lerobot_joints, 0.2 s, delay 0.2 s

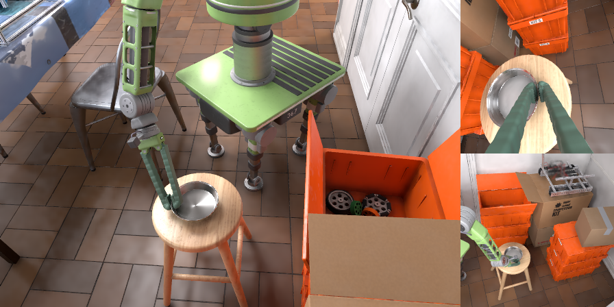R joints -14 107 51 86 31 66, 668 312 486, 15 56 -81, 77 -59 -26, 4. Torso joints 63. Camera 876 911 1318, -41 -55 -72, -77 64 -5
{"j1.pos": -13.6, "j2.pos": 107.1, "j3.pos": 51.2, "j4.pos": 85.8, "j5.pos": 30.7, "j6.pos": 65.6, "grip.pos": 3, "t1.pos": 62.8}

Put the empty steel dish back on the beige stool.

{"j1.pos": -13.7, "j2.pos": 107.4, "j3.pos": 50.7, "j4.pos": 84.9, "j5.pos": 30.9, "j6.pos": 66.1, "grip.pos": 20, "t1.pos": 62.7}
